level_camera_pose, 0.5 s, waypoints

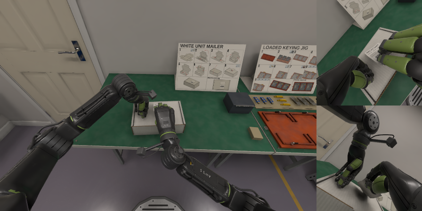R -3 438 374, -14 57 81, -9 -82 56, 0, tips 15 41 124, 21 53 125, 4 52 125, -12 49 121, -28 50 109. L -73 490 392, -1 96 -27, -35 -25 -90, 0, tips 15 -41 124, 21 -51 125, 4 -50 125, -12 -51 122, -28 -53 109. Base. Head 0 47. Camera 584, 0 73 68, 100 0 0
R499609343486557581491418556000t500500500i500500500m500500500r500500500l500500500 L482622348499596473465475410000t500500500i500500500m500500500r500500500l500500500 B500500500 E500500

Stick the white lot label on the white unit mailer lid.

R499608350486556581490417556000t500505498i500497499m500497499r500501500 L482623348t500497499i500502499
